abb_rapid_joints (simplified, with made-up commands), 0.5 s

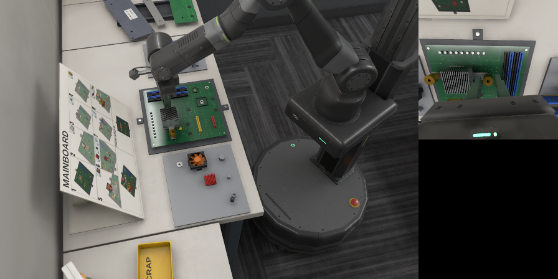R joints 29 49 72 0 58 -10, 531 -335 892, 0 0 -100, -33 -94 0, 30. Torso joints 449. Base. Camera 948 420 1882, -36 -45 -82, -79 61 1
MoveAbsJ [28.9,49.2,72.5,0.0,58.4,-9.7], v10, fine, tool0;
g_MoveTo 30.4;
Set_torso [448.9];
Set_base [0.0,0.0,0.0];

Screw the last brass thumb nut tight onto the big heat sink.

MoveAbsJ [28.9,49.0,72.8,0.0,57.9,-68.6], v10, fine, tool0;
Set_base [-0.1,0.1,0.0];
